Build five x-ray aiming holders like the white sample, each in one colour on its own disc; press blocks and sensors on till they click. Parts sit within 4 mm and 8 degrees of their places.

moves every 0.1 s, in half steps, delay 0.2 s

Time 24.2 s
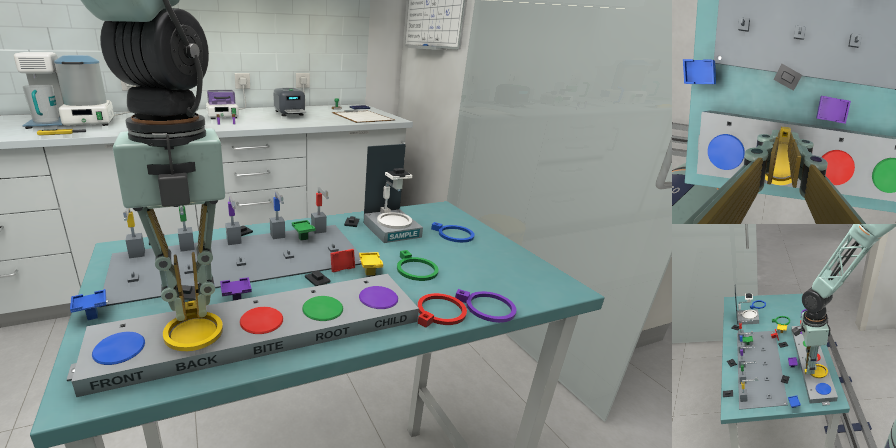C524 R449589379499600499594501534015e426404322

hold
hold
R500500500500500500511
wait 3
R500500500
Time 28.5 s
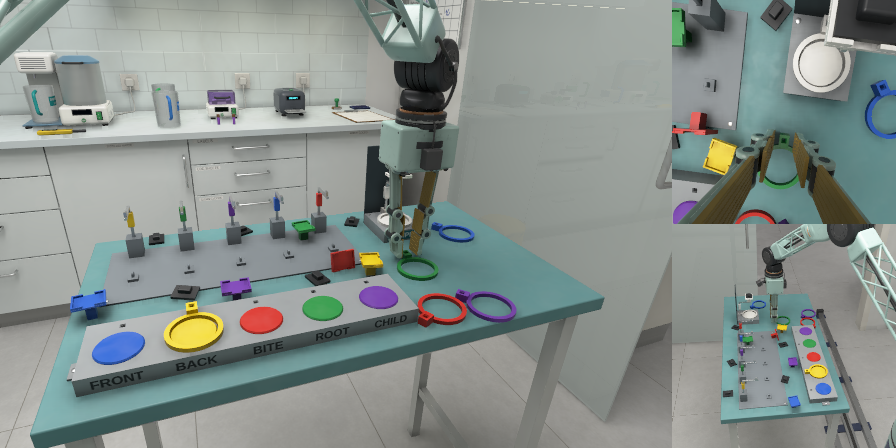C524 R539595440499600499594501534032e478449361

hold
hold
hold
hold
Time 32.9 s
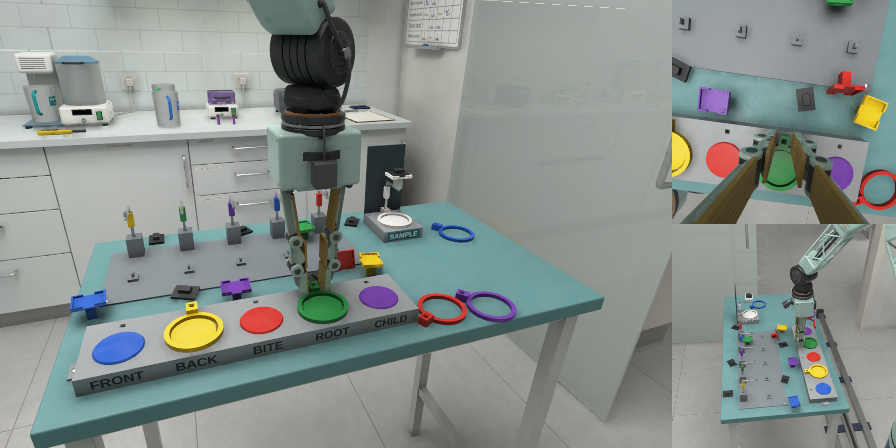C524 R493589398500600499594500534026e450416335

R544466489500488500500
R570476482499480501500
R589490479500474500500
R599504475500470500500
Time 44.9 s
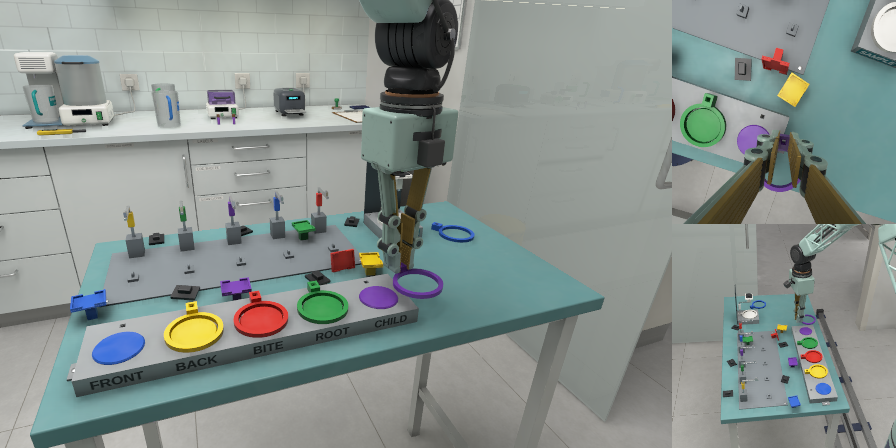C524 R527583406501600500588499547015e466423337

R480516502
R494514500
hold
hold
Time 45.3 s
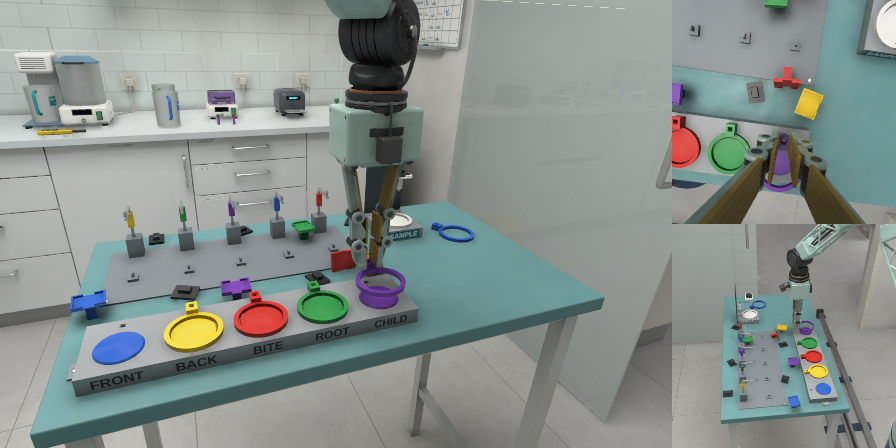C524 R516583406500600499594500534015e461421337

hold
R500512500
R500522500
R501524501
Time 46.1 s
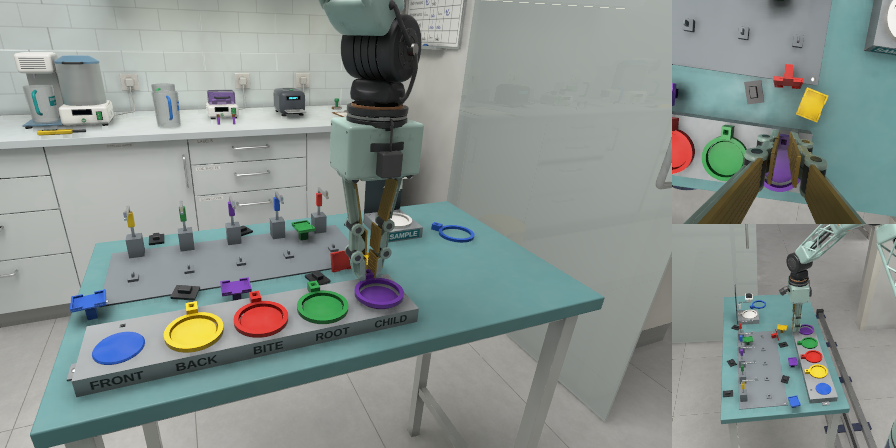C524 R516588406499600499594501534015e463423339

hold
hold
R500502500500502500510
hold
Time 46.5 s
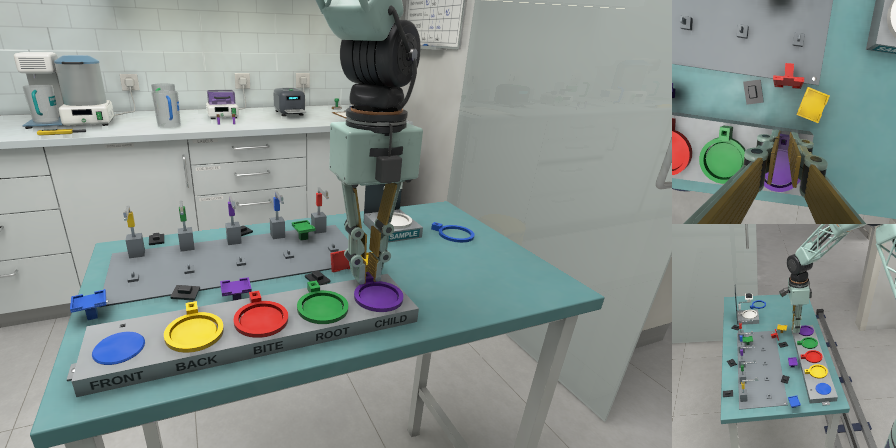C524 R516590406500600499594501534015e463424340

hold
hold
hold
hold
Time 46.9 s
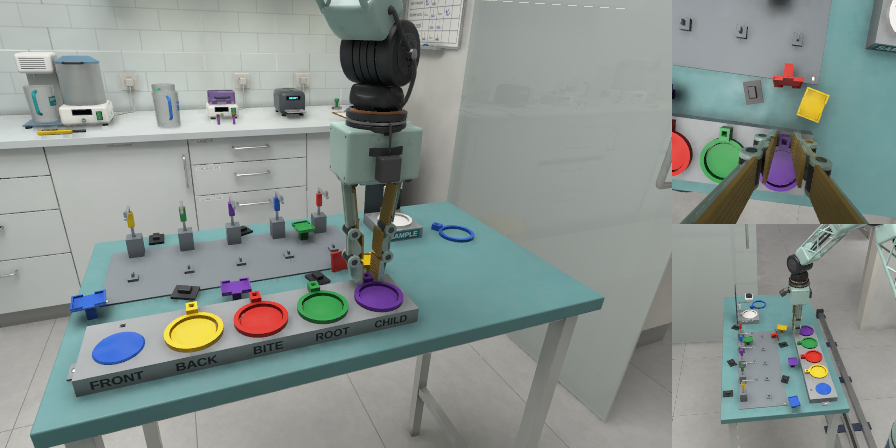C524 R516590406500600499594501533025e463424340

R500498500
R500484500e501482499
R501466501e503466500
R501456501e501456499
R500462500e503460500
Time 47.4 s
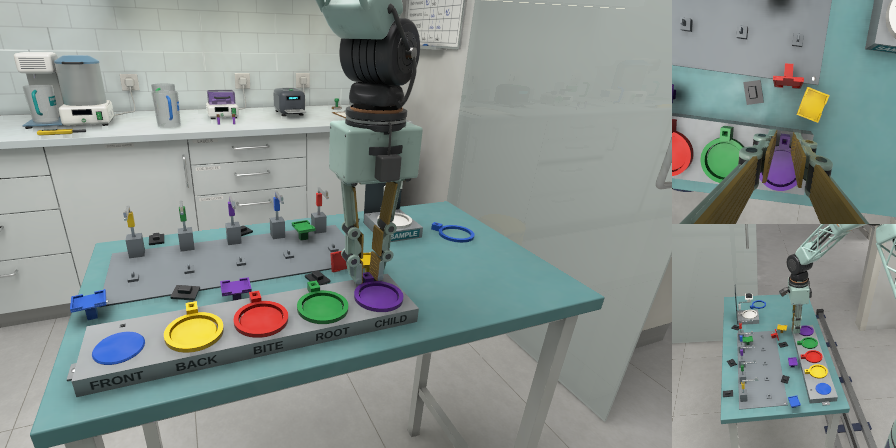C524 R516588406500600499594501534026e463423340

R500472500e501468501
hold
hold
hold
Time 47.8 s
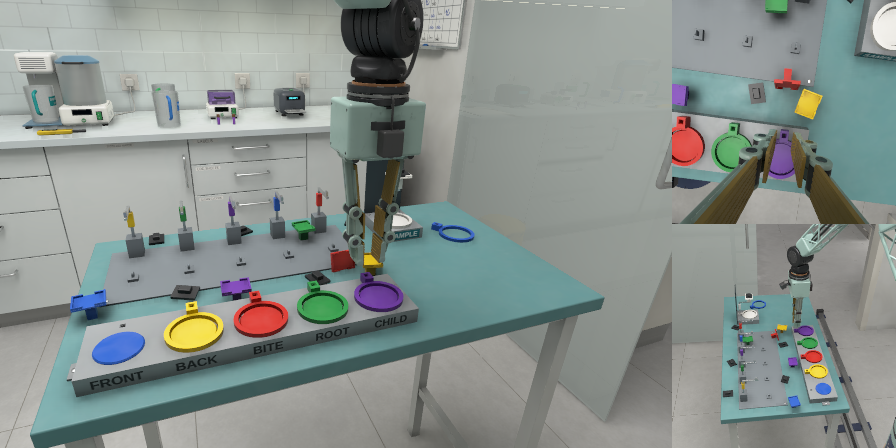C524 R516580406500600499594500534026e463414340

hold
hold
R509502516500498500506
R524502535500496500500
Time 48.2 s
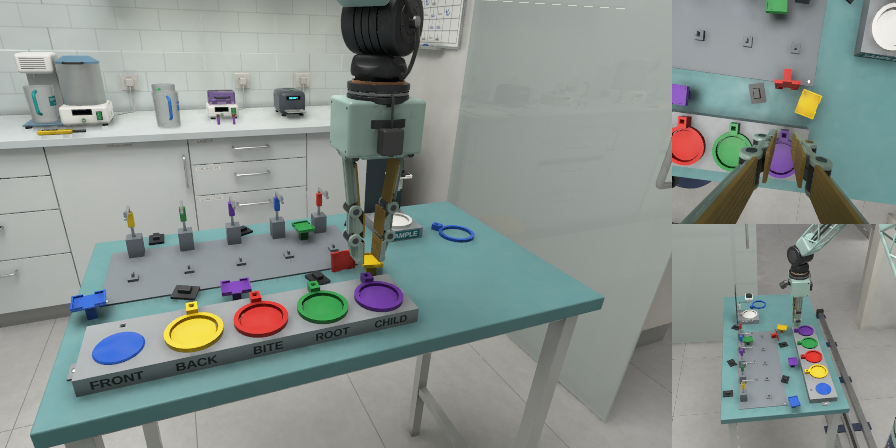C524 R516580406500600499594501534026e463414340

R541506563500490500500
R554506580500482500500
R561510591500476500500
R562510592503474500500
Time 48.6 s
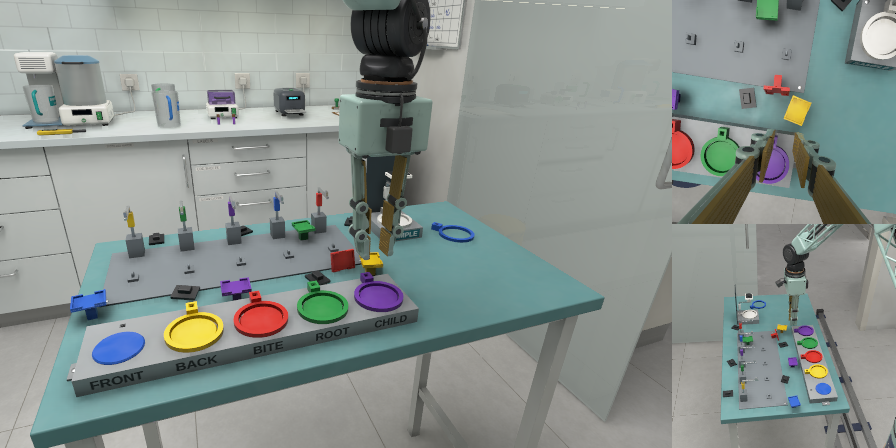C524 R521580414499600499593501537032e466418344

R560508592504472499500
R560508592504472499500
R561510593504472496500
R561510593504472496500
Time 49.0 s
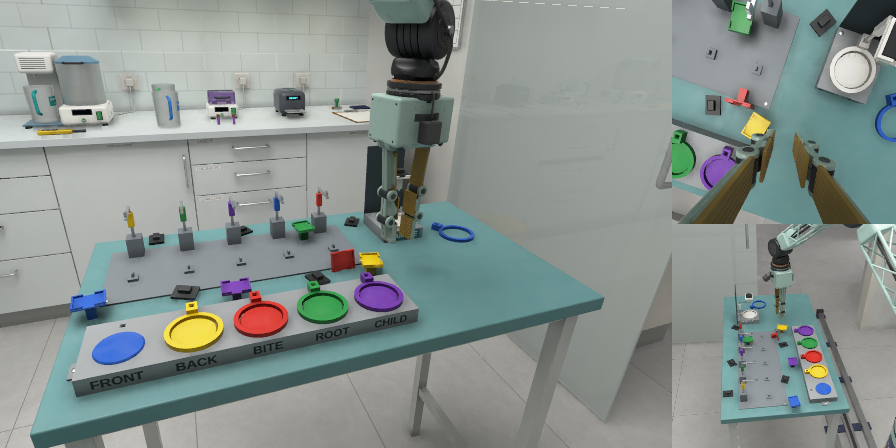C524 R534582433498600498584503554032e475432357

R561508593504472496500
R561510593504474499500
R560510592506474497500
R558512588506476497500
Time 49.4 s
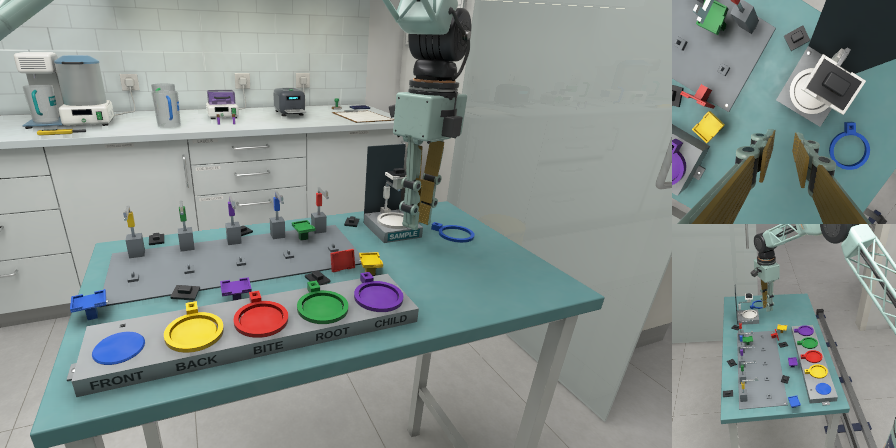C524 R547583453498600497571503570032e483450369

R550508576504482496500
R541508563504490496500
R526504544
R519502526
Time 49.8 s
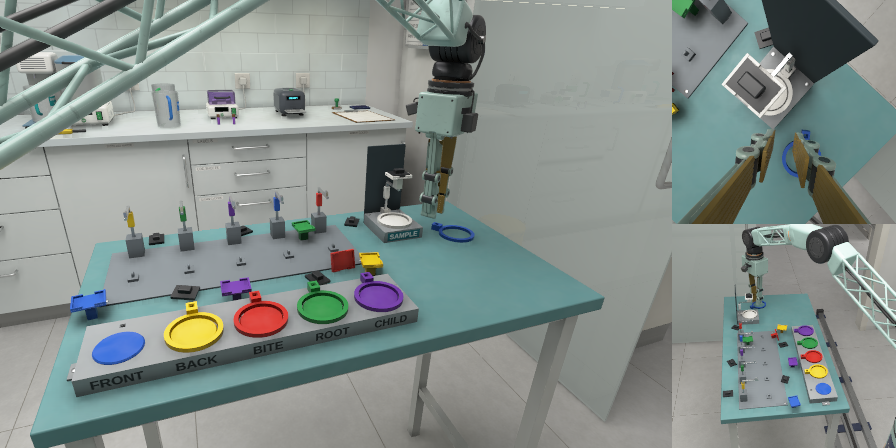C524 R559585470498600498559503581032e491474380

R509502513
hold
hold
hold
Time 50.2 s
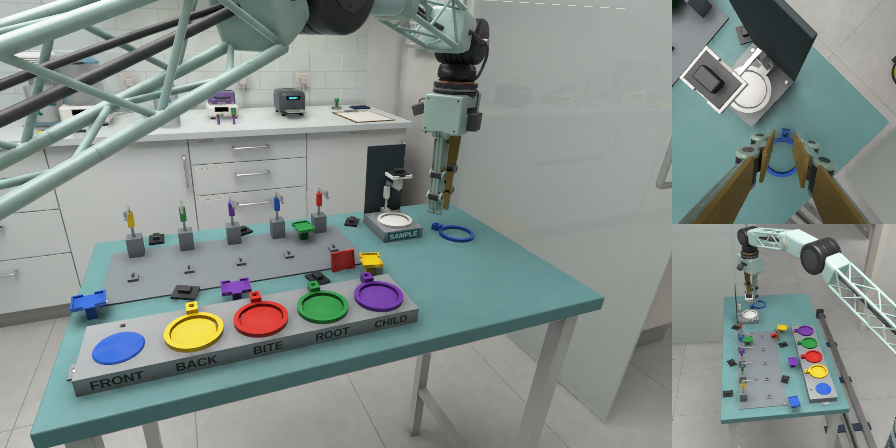C524 R563586477499600499557501582032e493485384

hold
hold
hold
R503500500
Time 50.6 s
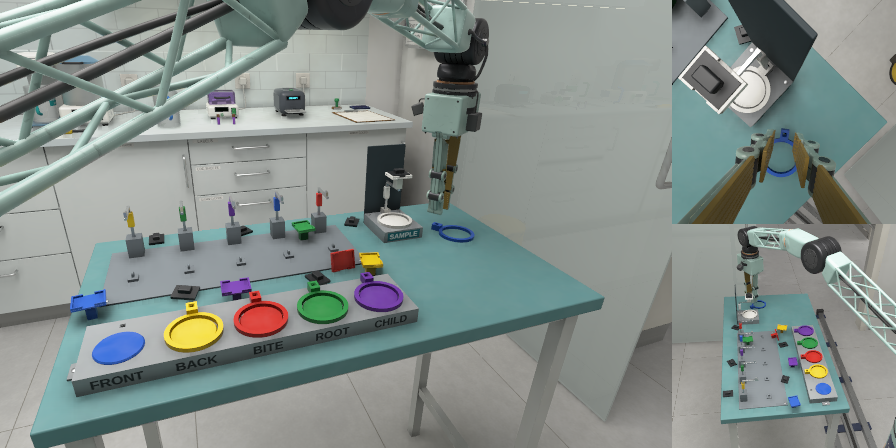C524 R563586477500600500557500582032e493483384

hold
hold
hold
R499516501
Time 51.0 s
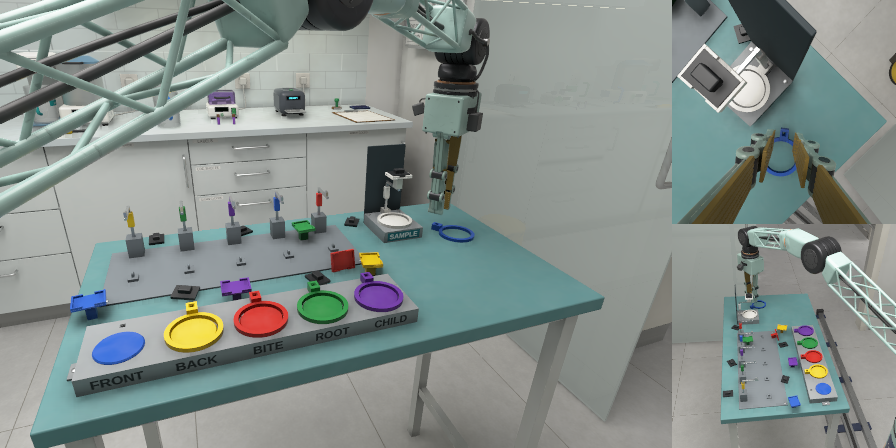C524 R563586477500600500557500582032e493484384

R499534501500502500500
R499546501
R500542500
R500530500
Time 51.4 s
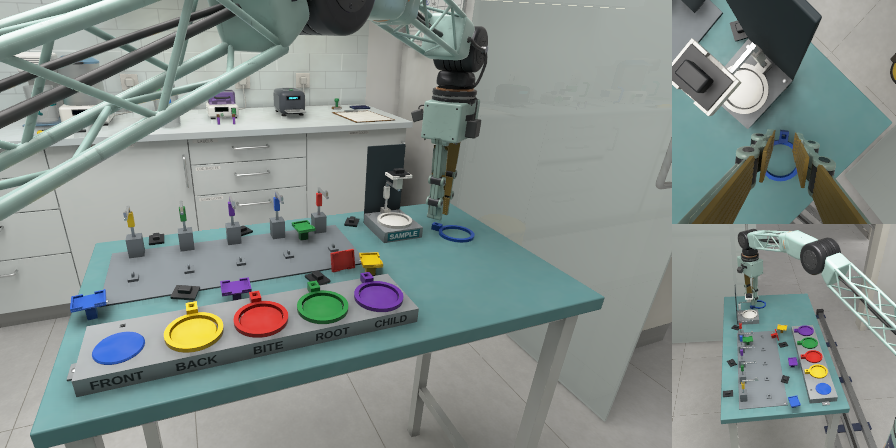C524 R563590477500600500558501581032e493485384

R500518500500500500480
R500508500
hold
hold
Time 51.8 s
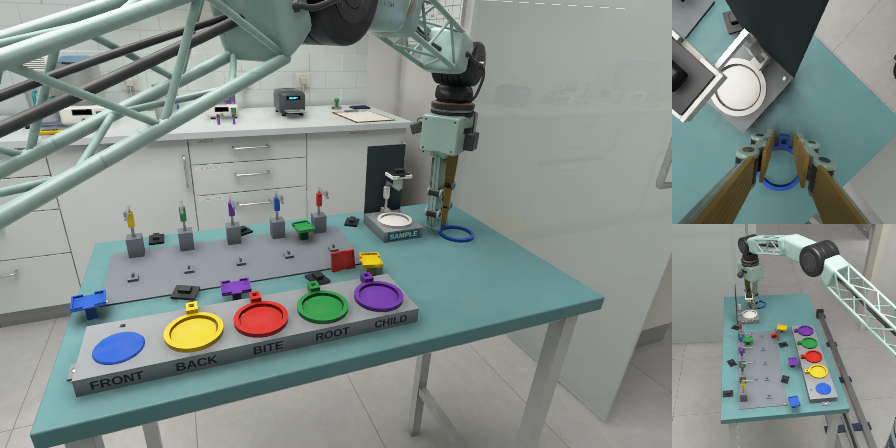C524 R563596477500600499558501581032e494487385

hold
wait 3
R499482499
R497460494
R486432475500502500500
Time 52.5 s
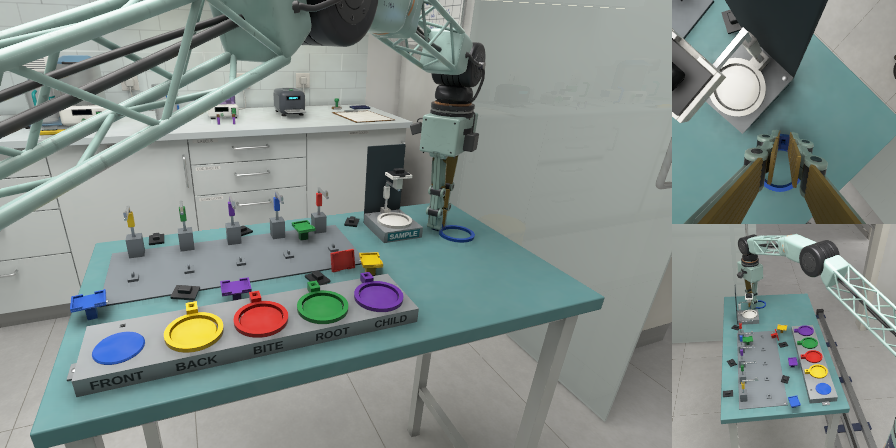C524 R563596477500600499558501581015e494488385

R471424456500504500500
R459434437500506500500
R454456426499506501500
R449478417497508503500
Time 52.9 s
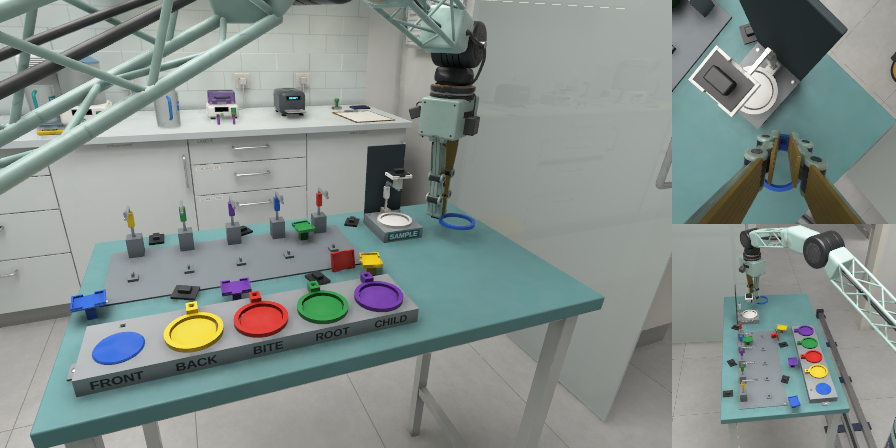C524 R560585472500600500559500581015e490473380

R445484413496510504500
R442494410496512504500
R440498408496512504500
R439498407497512503500
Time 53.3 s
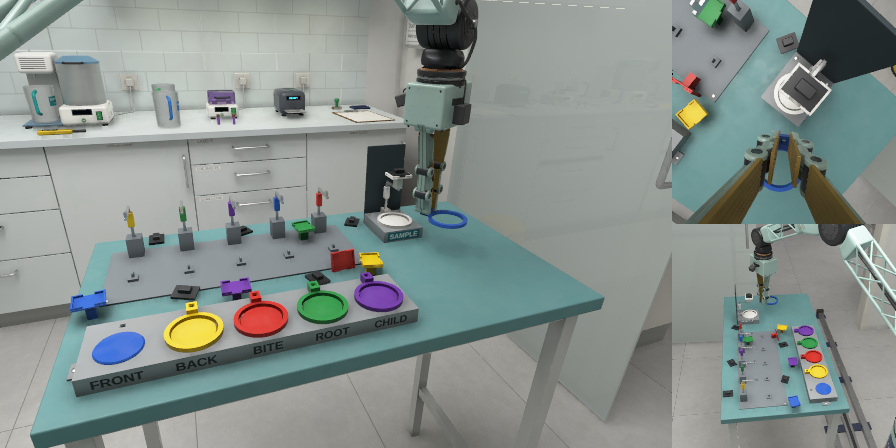C524 R549578455501600502564498577015e482448367

R439498409496512501500
R436500409494512503500
R435500414496512504500
R432500416496512504500
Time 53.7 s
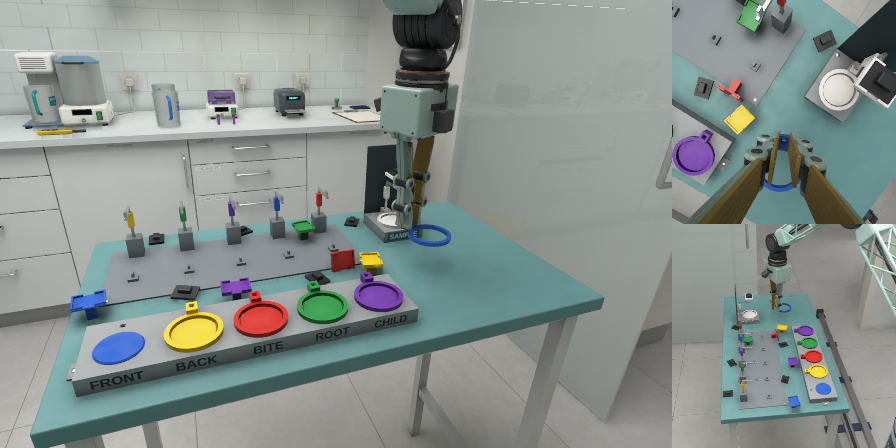C524 R536578435501600502571498571015e474430355

R427500420496512504500
R421502426494512503500
R417500427494512503500
R414500432496512504500
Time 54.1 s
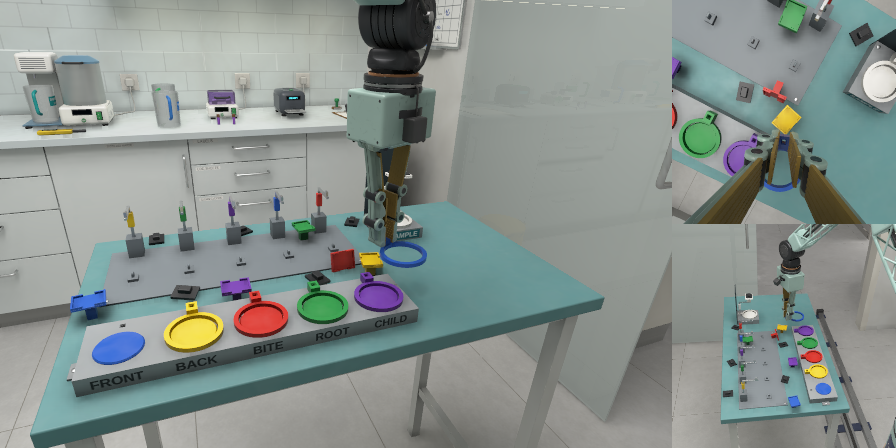C524 R521578417501600502577498564015e465417344

R411500438496512504500
R408500443497512503500
R403500447497510503500
R403500453498510504500
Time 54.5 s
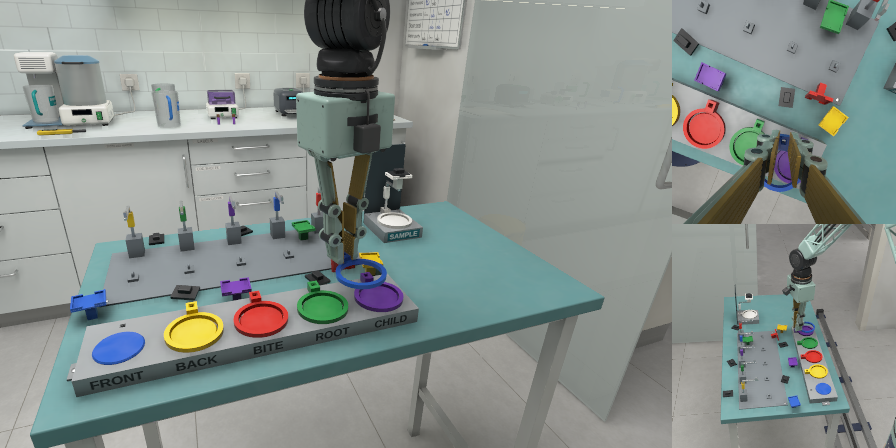C524 R503578402501600501582499557015e454407335

R401502457497512506500
R400502461497512506500
R395500466496512504500
R394500470498512504500
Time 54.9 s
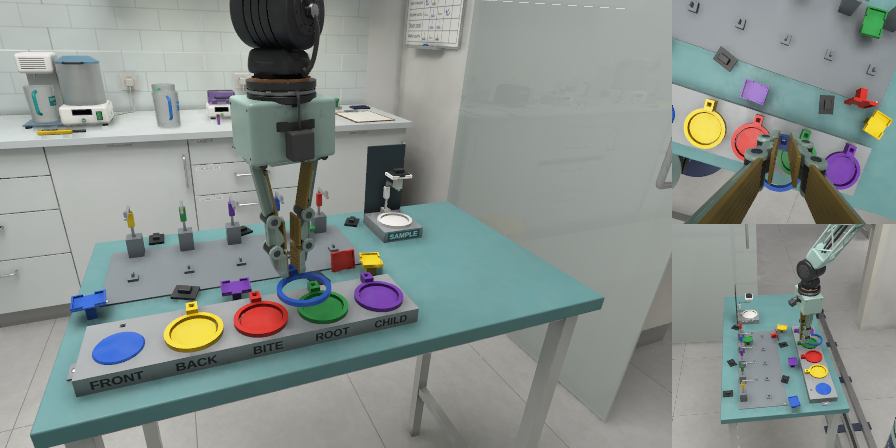C524 R482578391501600501587498549015e443400328

R394500473498510504500
R395500471498510504500
R394500473498510504500
R395502474500510506500
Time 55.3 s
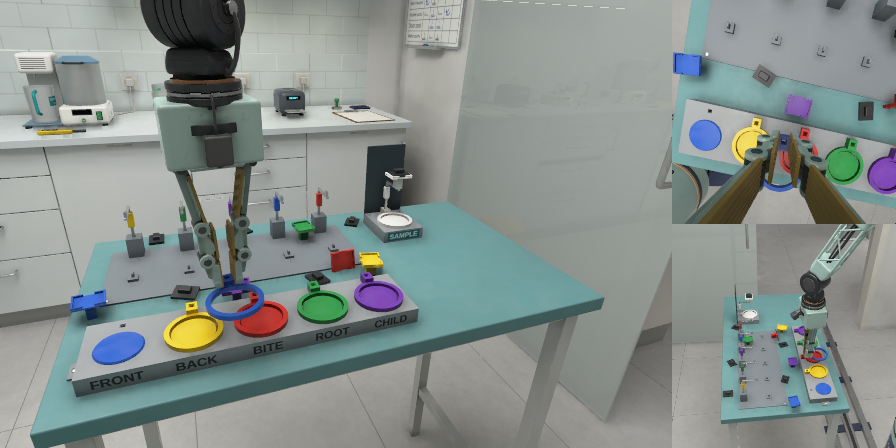C524 R459578383502600500591498542015e430395324

R398502474498508507500
R410508476
R426516481
R452522489500502506500
